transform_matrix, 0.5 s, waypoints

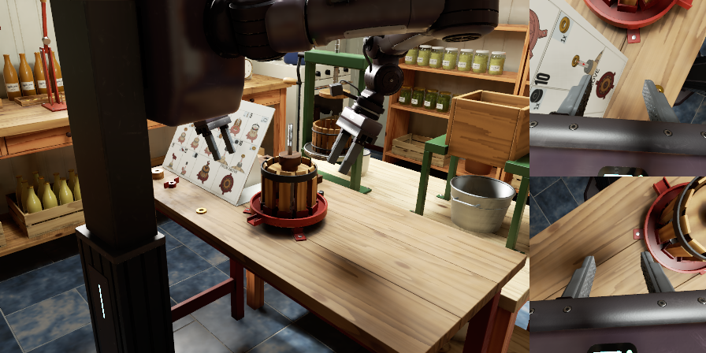R 312 -231 215, -37 23 -90, 53 85 0, 55. L 309 154 149, 8 -40 -91, -97 -25 2, 62. Base. Camera -487 -757 564, 67 64 -38, 69 -73 1
right matrix: -0.763 0.530 -0.368 0.312 0.477 0.848 0.232 -0.231 0.435 0.001 -0.900 0.215; gripper: 0.055
left matrix: 0.236 -0.968 0.083 0.309 -0.884 -0.249 -0.396 0.154 0.404 0.020 -0.914 0.149; gripper: 0.062
base: 0.000 0.000 0.000

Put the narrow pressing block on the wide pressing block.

right matrix: -0.764 0.530 -0.369 0.312 0.476 0.848 0.232 -0.231 0.436 0.002 -0.900 0.215
left matrix: 0.335 -0.936 0.103 0.286 -0.884 -0.351 -0.310 0.326 0.326 0.013 -0.945 0.094
